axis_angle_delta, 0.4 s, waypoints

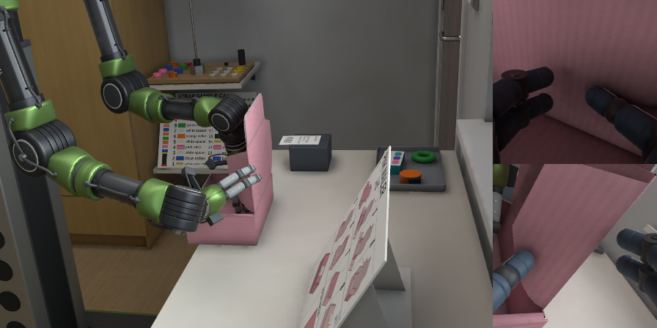R 527 -118 870, 47 88 0, 66 -36 66, 65, tips 0 -42 145, 12 41 147, -12 40 147. L 488 33 744, 12 -40 -91, -4 91 -41, 24, tips 0 17 143, 12 -25 146, -12 -24 146. Base. Camera 831 -1297 1390, -22 90 -36, 97 21 -8

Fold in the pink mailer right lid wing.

right position: 1.9 3.7 0.8; rotation: -0.37 -0.83 0.42 12.6; gripper: 6.7; thumb: 0.0 -0.3 0.0; index: 0.0 0.0 0.0; middle: 0.0 0.0 0.0
left position: -0.2 0.1 -1.2; rotation: -0.37 0.91 -0.16 0.4; gripper: 6.1; thumb: 0.0 3.8 0.4; index: 0.0 0.0 0.0; middle: 0.0 0.0 0.0
base: 0.0 0.0 0.0
